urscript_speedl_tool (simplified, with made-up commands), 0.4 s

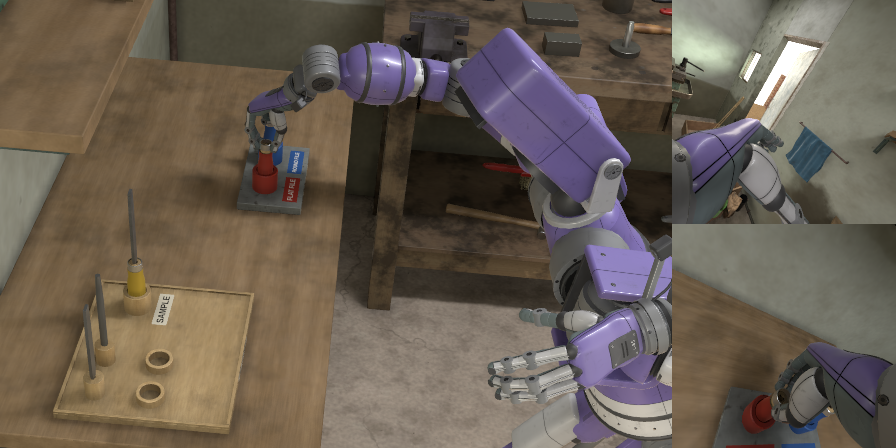R -65 1162 1737, 0 100 0, -90 0 45, 17, tips 15 29 125, 24 62 125, 6 62 126, -10 43 56. L 261 835 863, -85 38 37, 43 7 90, 96, tips 15 12 123, 21 -106 124, 4 -106 125, -13 -107 122. Base. Camera 1291, 4 61 79, 100 -6 0

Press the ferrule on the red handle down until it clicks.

right: speedl(in_tool([0.000, 0.000, 0.013, 0.00, 0.00, 0.00]), a=5)
right: rq_move(213)
right: set_thumb([-0.003, -0.048, 0.013])
right: set_index([0.004, 0.025, 0.008])
right: set_middle([0.001, 0.025, 0.009])
right: set_ring([0.000, 0.000, 0.000])
left: speedl(in_tool([0.000, 0.000, 0.000, 0.00, 0.00, 0.00]), a=5)
left: rq_move(0)
left: set_thumb([0.000, 0.000, 0.000])
left: set_index([0.000, 0.000, 0.000])
left: set_middle([0.000, 0.000, 0.000])
left: set_ring([0.000, 0.000, 0.000])
set_base([0.000, 0.000, 0.000])
